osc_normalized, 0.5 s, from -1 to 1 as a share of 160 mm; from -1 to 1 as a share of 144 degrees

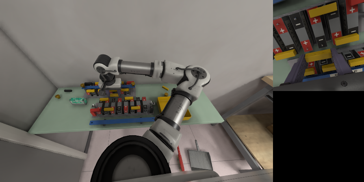R 620 90 106, 10 -1 -100, 9 100 0, 53. Base. Head -6 48. Camera 248 -9 542, 66 -7 -75, -11 -99 0

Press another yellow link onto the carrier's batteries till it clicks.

[-0.016, -0.036, -0.078, 0.002, -0.001, 0.012, 0.22, 0.000, 0.000, 0.000, 0.000, 0.000]
